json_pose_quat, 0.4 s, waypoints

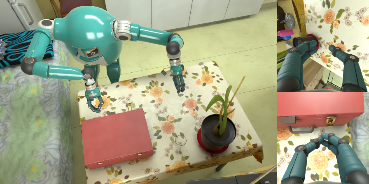R 489 102 98, 46 14 -87, 29 -96 0, 0, tips 0 -5 144, 12 3 146, -12 3 146. L 408 580 234, 51 19 -84, -79 -28 -55, 30, tips 0 24 146, 12 -23 147, -12 -23 147. Base. Camera 1125 465 1290, -54 -9 -84, -8 100 -5
{"right": {"position": [0.489, 0.102, 0.098], "rotation": [0.038, -0.957, -0.144, -0.248], "gripper": 0.000, "thumb": [0.000, -0.005, 0.144], "index": [0.012, 0.003, 0.146], "middle": [-0.012, 0.003, 0.146]}, "left": {"position": [0.408, 0.580, 0.234], "rotation": [0.236, -0.783, 0.552, -0.160], "gripper": 0.030, "thumb": [0.000, 0.024, 0.146], "index": [0.012, -0.023, 0.147], "middle": [-0.012, -0.023, 0.147]}, "base": [0.000, 0.000, 0.000]}

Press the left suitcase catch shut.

{"right": {"position": [0.470, 0.139, 0.130], "rotation": [0.040, -0.955, -0.161, -0.244], "thumb": [0.000, -0.005, 0.143]}, "left": {"index": [0.012, -0.024, 0.147], "middle": [-0.012, -0.024, 0.147]}}
